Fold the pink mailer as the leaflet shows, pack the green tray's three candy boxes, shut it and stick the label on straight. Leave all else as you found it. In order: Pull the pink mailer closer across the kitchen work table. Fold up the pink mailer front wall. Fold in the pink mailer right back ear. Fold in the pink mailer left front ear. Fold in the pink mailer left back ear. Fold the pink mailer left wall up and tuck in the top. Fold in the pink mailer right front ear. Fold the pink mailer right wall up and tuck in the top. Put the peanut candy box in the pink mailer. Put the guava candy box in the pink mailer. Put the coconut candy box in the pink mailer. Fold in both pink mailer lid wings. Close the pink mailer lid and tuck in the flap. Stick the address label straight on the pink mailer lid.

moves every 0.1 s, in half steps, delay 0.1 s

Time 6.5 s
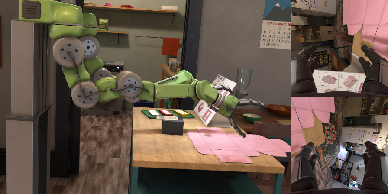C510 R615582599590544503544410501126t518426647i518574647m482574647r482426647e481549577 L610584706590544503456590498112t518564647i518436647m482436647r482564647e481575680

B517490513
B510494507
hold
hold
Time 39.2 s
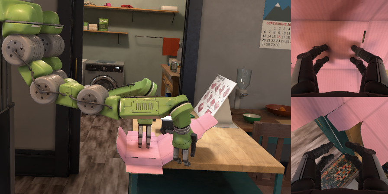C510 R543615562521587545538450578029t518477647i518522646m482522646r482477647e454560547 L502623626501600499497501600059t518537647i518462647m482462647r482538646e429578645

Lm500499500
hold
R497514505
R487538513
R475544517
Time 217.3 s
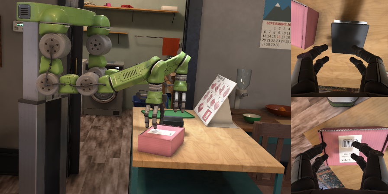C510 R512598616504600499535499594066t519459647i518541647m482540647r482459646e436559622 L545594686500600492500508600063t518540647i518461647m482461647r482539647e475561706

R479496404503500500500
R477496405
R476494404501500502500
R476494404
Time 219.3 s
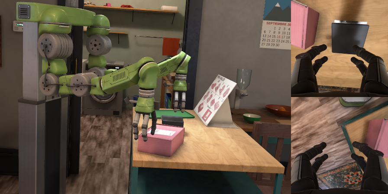C510 R502596568502600503535497594066t519459647i518541647m482540646r482459646e436556602 L545594686500600493500507600066t518541647i518459647m482459647r482541647e475560706

hold
hold
hold
hold
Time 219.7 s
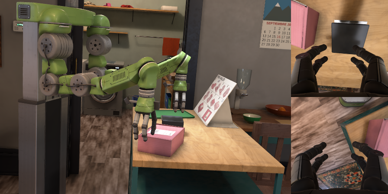C510 R502596568502600503535497594066t519459647i518541647m482540646r482459646e436556602 L545594686500600493500507600066t518541647i518459647m482459647r482541647e475561707

hold
hold
hold
hold
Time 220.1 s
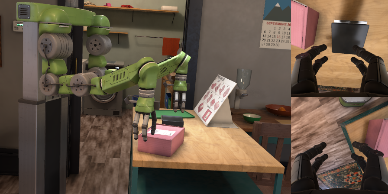C510 R502596568502600503535497594066t519459647i518541647m482540646r482459646e436556602 L545594686500600493500507600066t518541647i518459647m482459647r482541647e475561706

done
